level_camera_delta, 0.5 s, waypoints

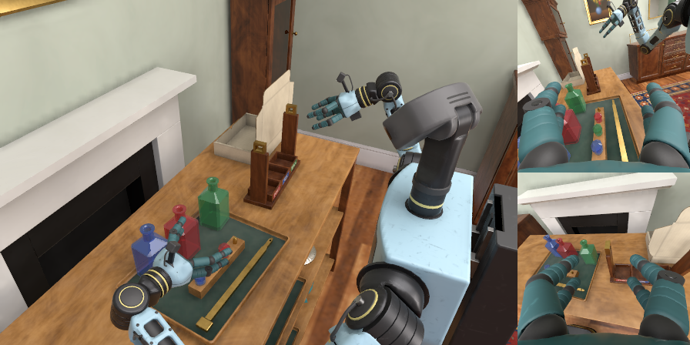R 187 551 1080, -84 51 16, 27 15 95, 68, tips 19 -41 131, 19 43 131, -19 43 131, -19 -43 131. L -114 661 654, 52 8 85, 83 21 -52, 112, tips 19 66 131, 19 -66 131, -19 -66 131, -19 66 131. Base. Camera 937, 1 58 82, 100 -2 0

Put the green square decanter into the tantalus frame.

R397583475506497498478t500511499i500486499m500486499r500514499 L500500500 B500500500
